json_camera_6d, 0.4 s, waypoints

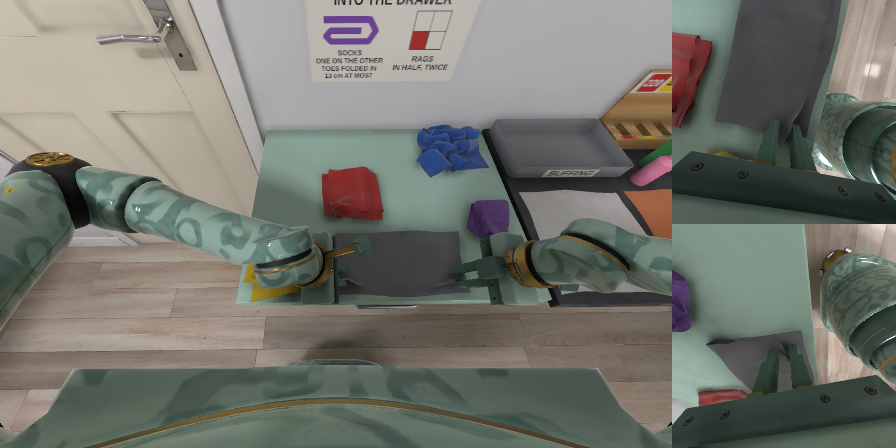R 247 105 501, -34 32 89, -1 94 -34, 16. L 7 103 503, 35 31 89, 4 94 -34, 16. Base. Head 0 60. Camera 1271, 0 -50 -87
{"right": {"position": [0.247, 0.105, 0.501], "rotation": [0.941, 0.129, 0.313, -0.014, 0.939, -0.343], "gripper": 0.016}, "left": {"position": [0.007, 0.103, 0.503], "rotation": [0.938, -0.155, -0.311, 0.040, 0.938, -0.344], "gripper": 0.016}, "base": [0.000, 0.000, 0.000], "head": [-0.001, 1.052]}

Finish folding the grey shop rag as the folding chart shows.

{"right": {"position": [0.252, 0.103, 0.496], "rotation": [0.944, 0.129, 0.304, -0.012, 0.934, -0.358], "gripper": 0.016}, "left": {"position": [0.001, 0.103, 0.497], "rotation": [0.938, -0.157, -0.309, 0.041, 0.935, -0.353], "gripper": 0.016}, "base": [0.000, 0.000, 0.000], "head": [-0.001, 1.053]}
